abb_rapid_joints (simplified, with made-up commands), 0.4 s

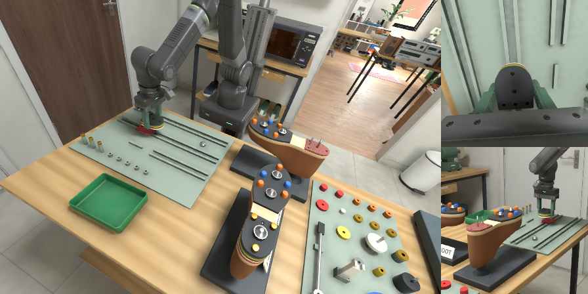R joints 11 36 95 0 49 -102, 492 -152 71, 0 0 -100, 100 2 0, 58. Torso joints 412. Base. Camera 982 286 541, -72 -22 -66, -42 89 15
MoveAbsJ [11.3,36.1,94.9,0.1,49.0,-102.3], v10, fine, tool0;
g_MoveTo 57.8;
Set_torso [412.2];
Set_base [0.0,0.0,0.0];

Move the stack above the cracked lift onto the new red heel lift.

MoveAbsJ [11.9,36.8,94.5,-0.2,48.6,-102.9], v20, fine, tool0;
g_MoveTo 47.6;
Set_base [0.0,0.1,0.0];
